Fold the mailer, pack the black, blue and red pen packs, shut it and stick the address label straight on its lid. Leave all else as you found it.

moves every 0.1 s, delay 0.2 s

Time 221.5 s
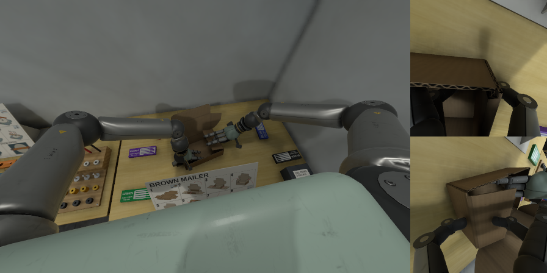C558 R518671348437577492428438468042t500471629i523602629m500530629r477600631e611575312 L469689323497600499410497456019t500519629i523398630m500482631r477398630e413577304 E488558

R498506498505500489500m500500502 Lr500504503
Rm500499501 Li500498498r500499499
R500501499t500501500m500500501r500502498 Li500498499m500487507r500499498
Rt500504499i500498502m500494498r500501499 Lr500499498
R500500500499500501500i500496503r500499501 Lr500499498
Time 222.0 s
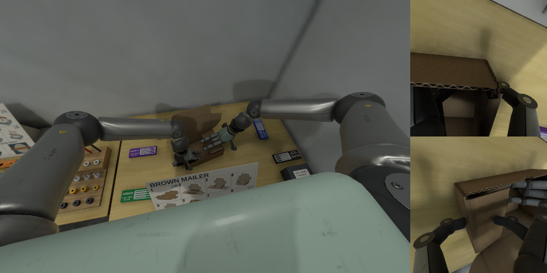C558 R518674347456590500417459463044t500470629i523602629m500532632r477600631e606573317 L469689324498600499410498456019t500519629i523399631m500482631r477399631e413577303 E488558

R501500501496500507500 Lm500488507r500499497
R503500502494500513500t500504499 Lr500499497
R504499503493500517500i500497502m500496499 Lr500499497
R504499503492500518500 Lr500499497
R503500503492500517500 Lm500489507r500498496
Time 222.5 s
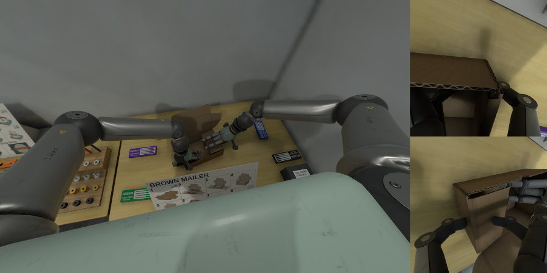C558 R518674348448585495421450465039t500472628i523598633m500529630r477599632e608574315 L469689324497600499410497456019t500519629i523397629m500482631r477399630e413577304 E488558

R503500502492500517500t500502500 Lr500497495
R503499502493500517500 Lr500501498
R503499502493500517500m500496500 Lr500500497
R503499501493500517500m500496499 Lr500499497
R502500501493500516500t500502499m500496499 Lr500498496
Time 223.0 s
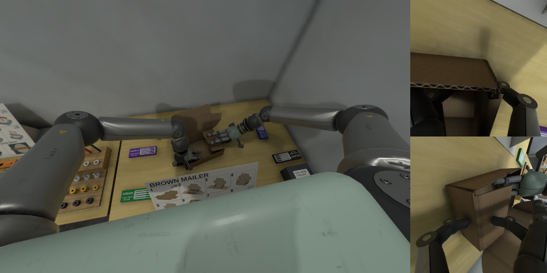C558 R520673349424563484442423474036t500475628i523596634m500528630r477599632e610580311 L469689324497600499410497456019t500519629i523397629m500482631r477398630e413577304 E488558

R501503500496500510500 Lm500490506r500497495
R500507500t500502500m500497500 Lr500496494
R499510500t500502500 Lr500495493
R499511499 Lr500494492
Lr500494491
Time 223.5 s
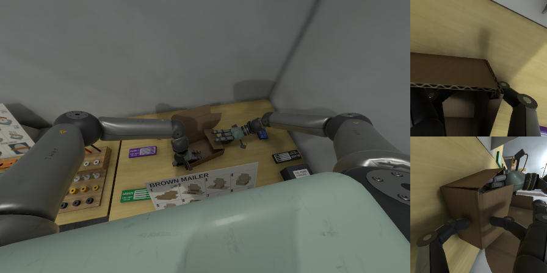C558 R521674349412543479460410482032t500476628i523596634m500526629r477599632e607586310 L469689324497600499410497456019t500519629i523397629m500482631r477398630e413577304 E488558

Rm500494498 Lm500491507r500493490
Li500501501r500496495
R500502499 Lr500501501
Lr500503503
R499500499 Lm500491507r500502502
